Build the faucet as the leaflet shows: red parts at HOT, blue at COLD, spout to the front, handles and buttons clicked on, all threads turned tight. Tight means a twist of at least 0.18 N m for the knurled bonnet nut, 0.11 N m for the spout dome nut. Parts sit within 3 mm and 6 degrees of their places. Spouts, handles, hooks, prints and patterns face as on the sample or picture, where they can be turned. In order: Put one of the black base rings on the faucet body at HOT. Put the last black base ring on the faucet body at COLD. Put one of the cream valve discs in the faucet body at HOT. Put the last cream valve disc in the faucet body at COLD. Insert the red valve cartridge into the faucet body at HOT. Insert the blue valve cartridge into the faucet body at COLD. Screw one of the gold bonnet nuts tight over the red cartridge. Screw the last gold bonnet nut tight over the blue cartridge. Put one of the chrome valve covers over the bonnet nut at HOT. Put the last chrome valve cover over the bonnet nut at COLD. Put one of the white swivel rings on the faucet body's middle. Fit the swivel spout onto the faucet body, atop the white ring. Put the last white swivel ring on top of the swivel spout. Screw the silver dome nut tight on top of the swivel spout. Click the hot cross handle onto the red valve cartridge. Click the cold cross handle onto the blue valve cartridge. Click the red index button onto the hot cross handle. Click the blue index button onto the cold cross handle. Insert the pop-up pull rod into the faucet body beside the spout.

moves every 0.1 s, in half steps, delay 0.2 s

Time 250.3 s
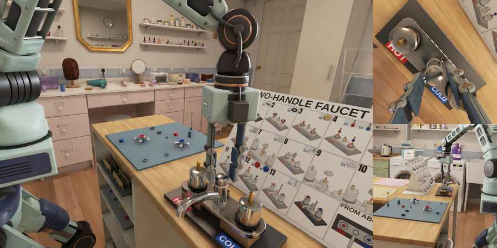C518 R520558352500600500590500543039e441448359

R500500500498398501500
R500500500500418500500
R500500500500444500500
R500500500500470500500
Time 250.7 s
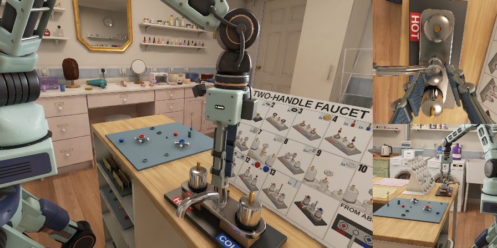C518 R520557352500600500534500594039e440449354

hold
hold
R500500500500502500483
hold
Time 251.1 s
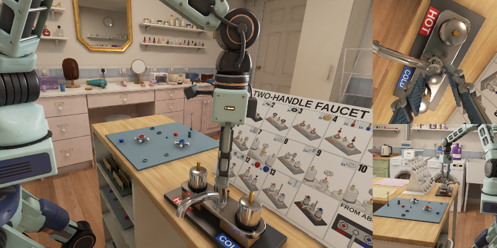C518 R520557352500600500516500599039e440449353

hold
hold
hold
hold
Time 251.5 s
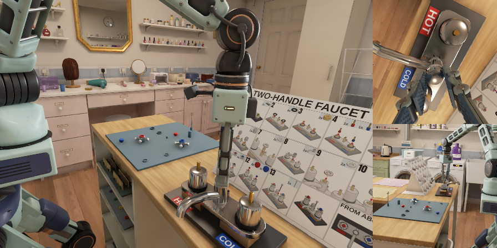C518 R520557352500600500517500599028e440449353

R499500503500502500492
R499500503500524500500
R499500503502554499500
R499500503502580499500
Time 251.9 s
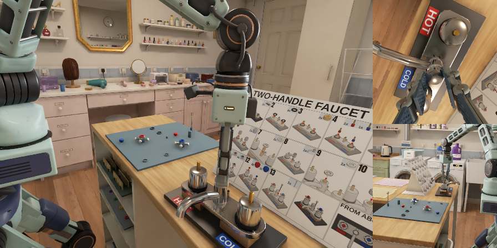C518 R520557352500600499524500597028e440449353

R499500503502596499500
R499500503502604499500
R499500503502606499500
R499500503502606499500
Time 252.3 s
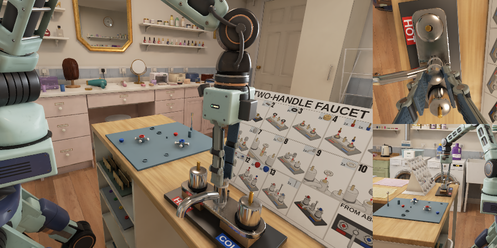C518 R520557352500600499579501561028e441448358

R499500503502606499500
R501500504502606499500
R502500503501604497500
R502500503501604497500
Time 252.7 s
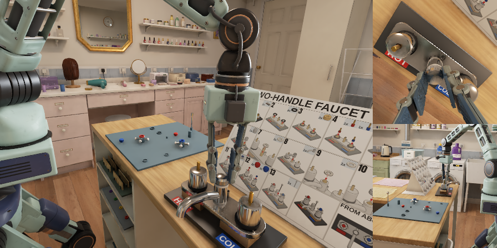C518 R520557352499600500599501486028e442448364

R502500503501606497500
R502500503501606497500
R502500503499606498500
R502500503499606498500
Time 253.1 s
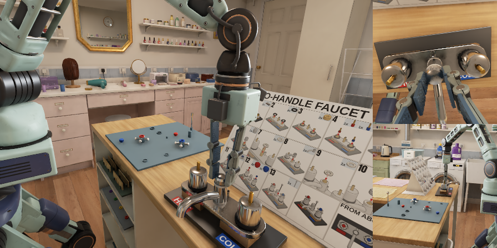C518 R520558352499600500560501420028e444448369

R502500503499606498500
R504500502499606498500
R504500502499606498500
R504500502499604498500
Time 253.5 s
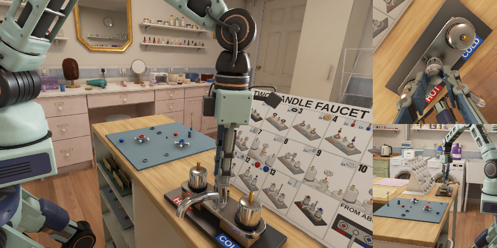C518 R519558352499600501485501401028e445448374

R503500501499606498500
R503500501499606498500
R503500501497606499500
R503500501498606501500e506504523
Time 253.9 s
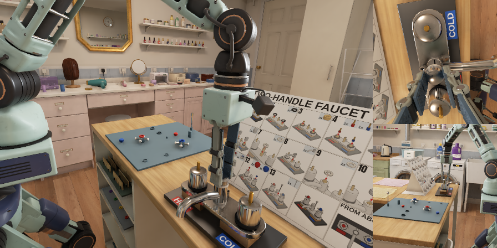C518 R520558352500600501419500441028e446449380

R503500501500604500500
R503500501500604500500
R503500501500604500500
R500500500500604500500
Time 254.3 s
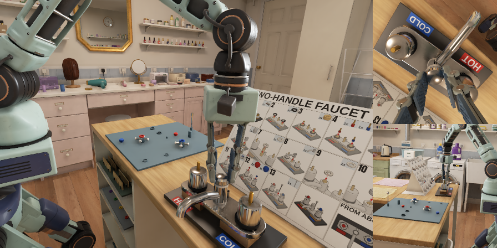C518 R520558352500600500401500516028e447450385

R500500500500606500500
R500500500500604500500
R500500500500604500500
R500500500500604500500
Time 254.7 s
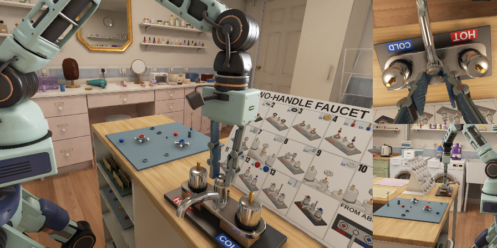C518 R520558352500600500443500582028e449453391

R499500503500602500500
R499500503500584500500
R499500503500556500500
R499500503500530500500
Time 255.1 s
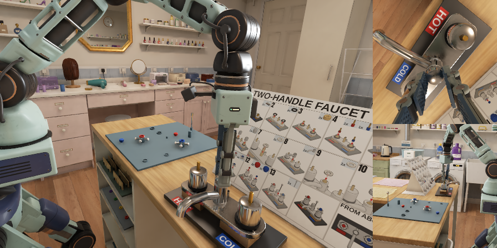C518 R520558352500600500512500599028e451456397

hold
hold
R499500503500498500511
hold
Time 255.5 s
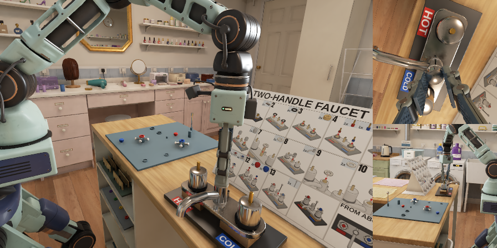C518 R520558352500600500525500597028e452457398

hold
R499500498500500500500
R499500498500498500500
R500500500500476500500
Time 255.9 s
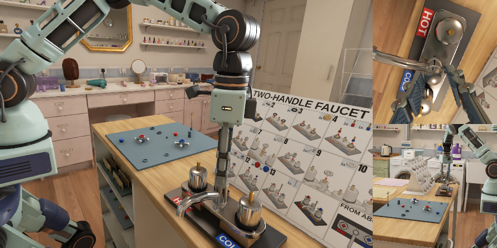C518 R520558353500600500525500597039e452457398

R500500500500444500500
R502500499500418500500
R500500500500404500500
R500500500500400500500
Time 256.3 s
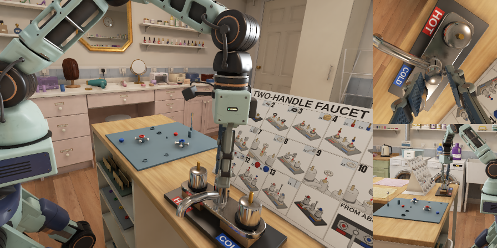C518 R520558352500600500487500599039e451455395

R499500498500398500500
R500500500500396500500
R500500500500394500500
R500500500498396501500
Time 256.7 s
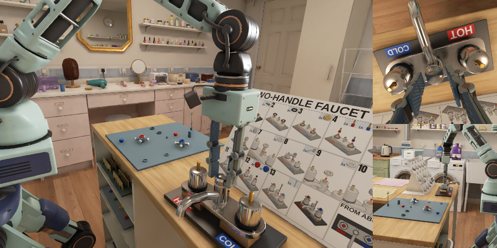C518 R520558352500600500421500562039e449452389

R500500500500396500500
R500500500500396500500
R499500498500396500500
R500500500500396500500
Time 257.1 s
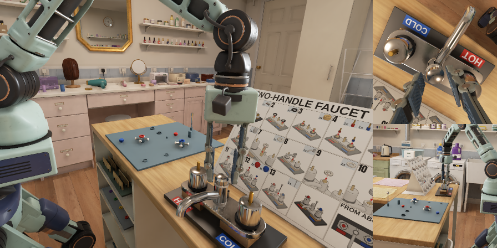C518 R520558352500600500401500488039e447450383

R500500500500394500500
R500500500500396500500
R500500500500398500500
R500500500498396501500
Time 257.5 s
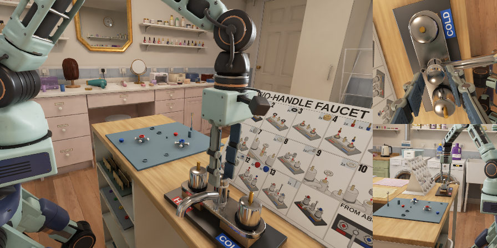C518 R520558353500600500439500420039e445448377

R500500500498396501500
R500498500500398500500
R499500498500398500500
R500500500500396500500
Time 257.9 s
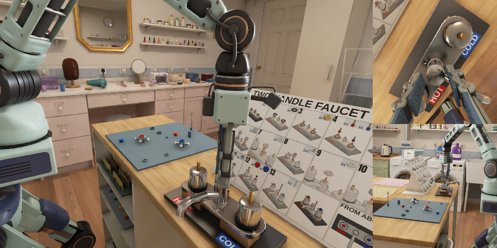C518 R520558352500600500514500401039e444447372

R501500502500394500500
R500500500500396500500
R500500500498396501500
R500502500498396501500
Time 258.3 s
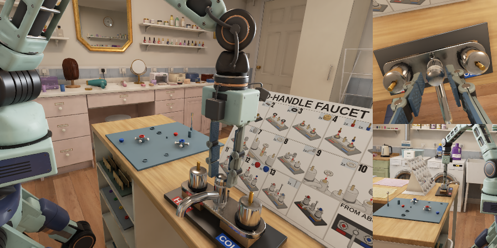C518 R520558352500600500580500440039e443447366

R500502500501396502500
R499500498501398502500
R500500500500398500500
R501500502500396500500
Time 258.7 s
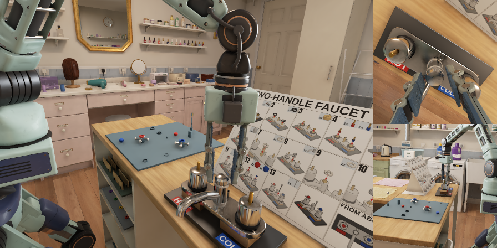C518 R520558352500600500599500515039e442448361

R500500500500396500500
R500500500500396500500
R500500500500398500500
R500500500500418500500
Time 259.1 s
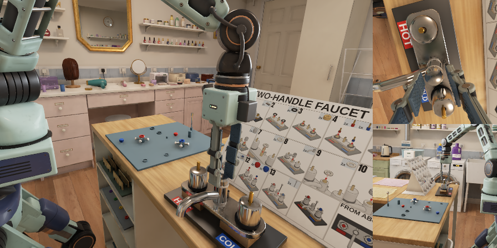C518 R520558352500600500559500581039e441449355

R500500500500444500500
R500500500500470500500
hold
R500500500500498500500
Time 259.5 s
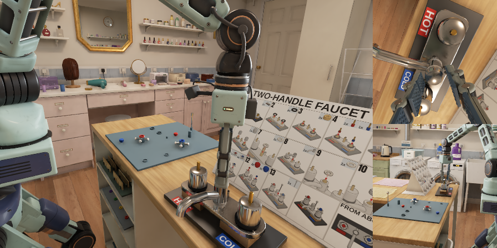C518 R520558352500600500517500599039e440450352

R500500500500500500484
hold
hold
hold
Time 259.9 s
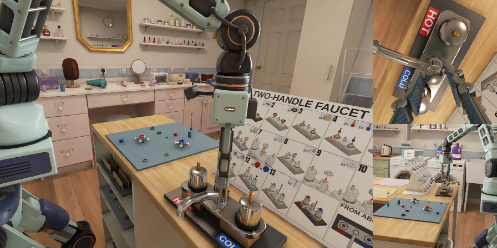C518 R520558352500600500516500599031e440450352

hold
hold
R499500503500502500492
R499500503500524500500
R499500503500554500500
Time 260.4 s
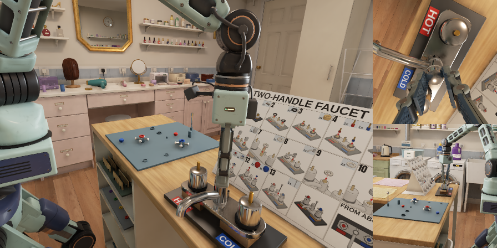C518 R520558352500600500517500599028e440450352

R499500503502580499500
R499500503502596499500
R499500503502602499500
R499500503500604500504
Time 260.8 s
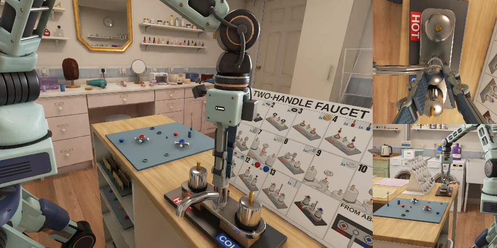C518 R520558352500600500565500576028e441449356

R499500503500604500500
R501500504502604499500
R501500504502604499500
R502500503500604500500
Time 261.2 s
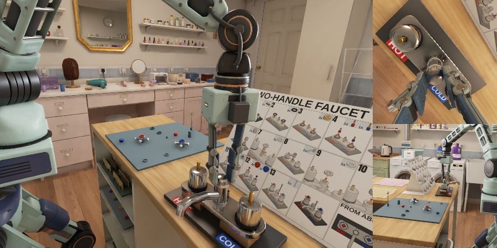C518 R520558352500600500600500508028e442448362

R502500503500604500500
R502500503502606499500
R502500503501604497500
R502500503499604498500
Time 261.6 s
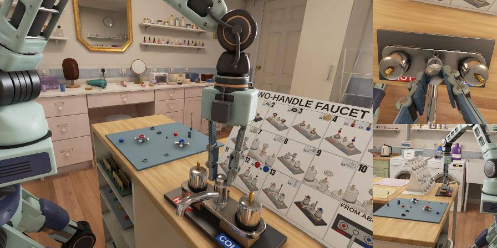C518 R520558352499600500576501436028e443447367

R502500503500604500500
R504500502502606499500
R504500502502604499500
R504500502500604500500
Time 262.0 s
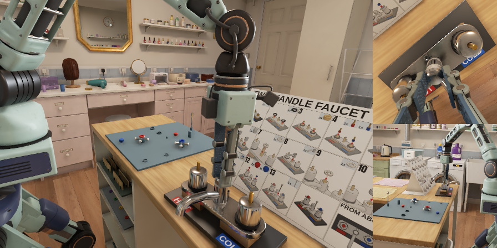C518 R519558352500600500508500400028e444448373

R504500502499604498500
R503500501501604497500
R503500501501604497500
R503500501500604500500
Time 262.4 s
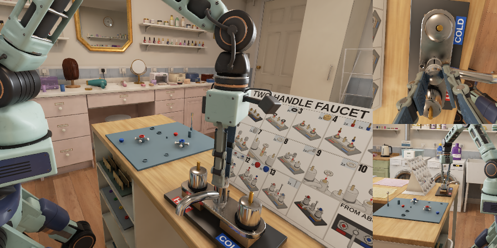C518 R520558352500600500436500423028e446448378

R503500501500604500500
R503500501499602498500
R503500501499604498500
R503500501500602500500
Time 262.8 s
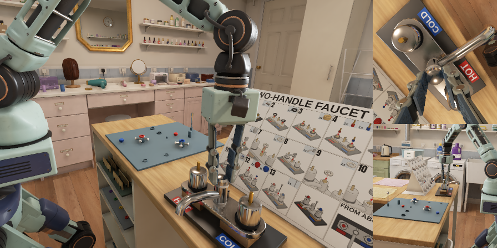C518 R520558352500600500400500491028e447450384

R500500500502592499500
R500500500499582498500
R500500500499564498500
R500500500500552500500
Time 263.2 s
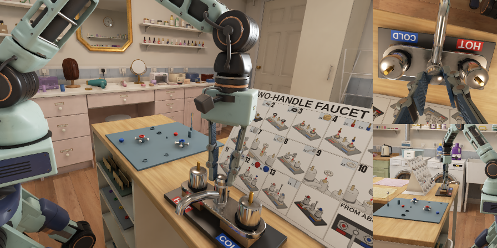C518 R520558352500600500418500557028e449452389

R500500500500546500500
R500500500500546500500
R501500502500546500500
R501500502500546500500
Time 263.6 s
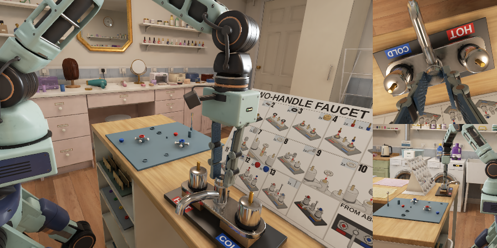C518 R520558352500600500445500583028e450453392

R501500502500546500500
R498500501500546500500
R498500501500548500500
R498500501500546500500
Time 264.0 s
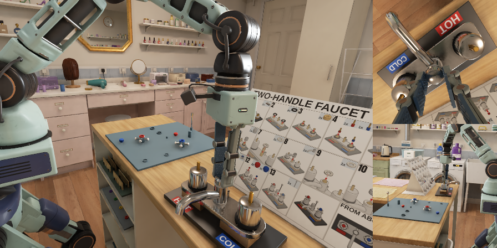C518 R520558352500600500476500597029e451455395

R498500501500532500490
hold
hold
hold
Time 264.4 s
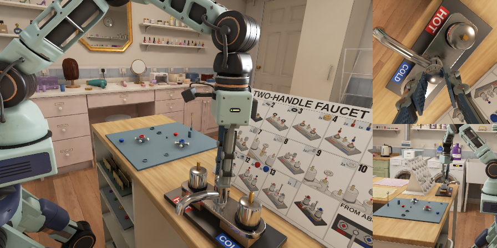C518 R520558352500600500498500600029e451456397

R497500502501502502500
hold
hold
R500500500500500500500
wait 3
R500500500500500500510
hold
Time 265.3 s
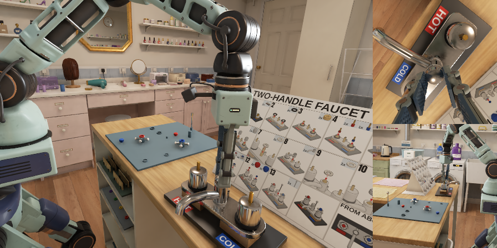C518 R520558352500600500498500600029e451456396

hold
hold
R500500500500494500500
R498500501500470500500
